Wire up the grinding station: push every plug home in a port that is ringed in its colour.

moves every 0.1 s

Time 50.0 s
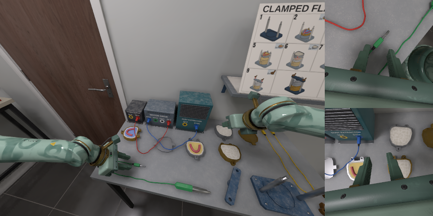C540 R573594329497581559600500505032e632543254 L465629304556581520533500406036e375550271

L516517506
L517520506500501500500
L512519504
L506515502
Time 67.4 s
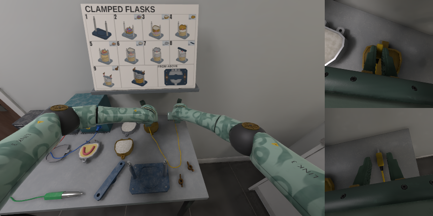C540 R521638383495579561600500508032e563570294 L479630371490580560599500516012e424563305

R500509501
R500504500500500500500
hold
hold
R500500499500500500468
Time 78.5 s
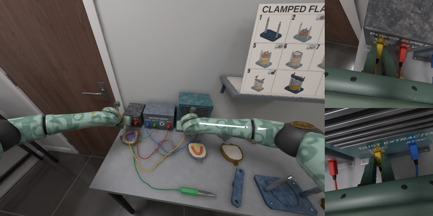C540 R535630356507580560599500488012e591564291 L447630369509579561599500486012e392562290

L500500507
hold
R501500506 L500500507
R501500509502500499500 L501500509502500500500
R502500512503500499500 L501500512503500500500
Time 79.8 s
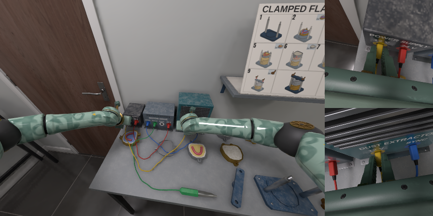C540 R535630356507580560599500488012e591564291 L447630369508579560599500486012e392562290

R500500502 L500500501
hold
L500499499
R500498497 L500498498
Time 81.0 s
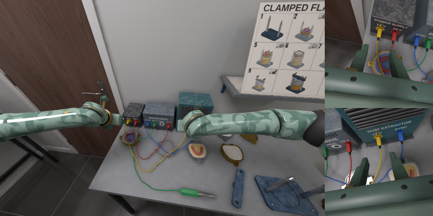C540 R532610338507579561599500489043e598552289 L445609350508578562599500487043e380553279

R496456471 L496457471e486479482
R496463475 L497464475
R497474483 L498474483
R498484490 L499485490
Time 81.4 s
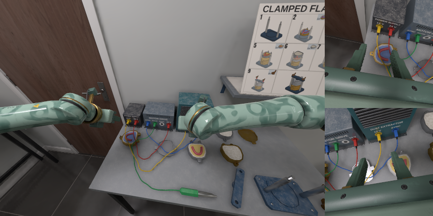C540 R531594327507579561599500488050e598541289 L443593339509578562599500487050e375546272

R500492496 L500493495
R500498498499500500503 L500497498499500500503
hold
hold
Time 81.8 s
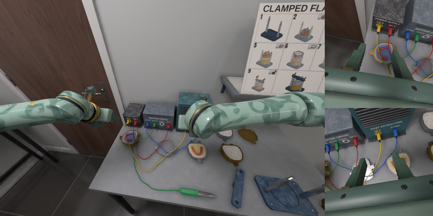C540 R531593326507579560599500488053e598539289 L443592338509578562599500487053e374545271

hold
hold
hold
hold
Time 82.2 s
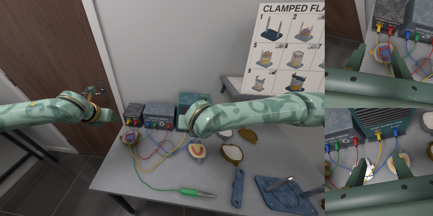C540 R531593326507579560599500488053e598539289 L443592338509578562599500487053e374545271

hold
hold
hold
hold
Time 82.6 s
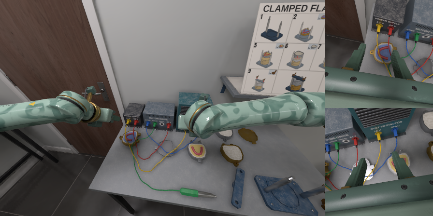C540 R531593326507579560599500488053e598539289 L443592338509578562599500487053e374545271

done
